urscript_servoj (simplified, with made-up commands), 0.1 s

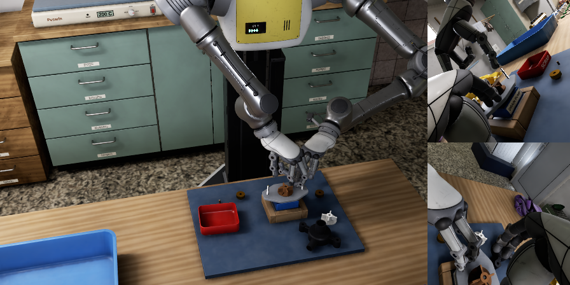R joints 106 36 -129 95 -121 8 -115, 605 -47 145, 0 0 -100, 67 74 0, 53, tips 13 16 134, 26 85 135, 6 86 135, -11 43 71. L joints 43 47 -86 111 -23 -34 85, 543 20 78, 30 -29 -91, -65 64 -42, 90, tips 10 2 134, 26 -103 135, 7 -106 135, -11 -43 71. Torso joints 741. Base. Camera 1642 -366 1061, -80 9 -59, 13 99 -3
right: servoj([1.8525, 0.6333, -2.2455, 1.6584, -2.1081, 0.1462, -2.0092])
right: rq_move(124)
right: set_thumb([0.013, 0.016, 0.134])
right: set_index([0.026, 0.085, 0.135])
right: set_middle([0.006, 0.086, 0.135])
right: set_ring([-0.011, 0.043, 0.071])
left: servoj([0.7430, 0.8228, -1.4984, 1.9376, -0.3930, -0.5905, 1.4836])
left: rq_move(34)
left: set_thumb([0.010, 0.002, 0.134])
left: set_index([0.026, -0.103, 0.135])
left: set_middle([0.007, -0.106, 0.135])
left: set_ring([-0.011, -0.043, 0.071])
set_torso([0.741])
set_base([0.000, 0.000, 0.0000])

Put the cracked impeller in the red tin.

right: servoj([1.8470, 0.6193, -2.2594, 1.6426, -2.1112, 0.1222, -2.0153])
right: rq_move(133)
right: set_thumb([0.014, 0.019, 0.134])
right: set_index([0.026, 0.082, 0.135])
right: set_middle([0.007, 0.082, 0.135])
left: servoj([0.7649, 0.8188, -1.5237, 1.9313, -0.3536, -0.5945, 1.4748])
left: rq_move(70)
left: set_index([0.026, -0.101, 0.135])
left: set_middle([0.007, -0.096, 0.136])
set_base([0.000, 0.000, -0.0003])
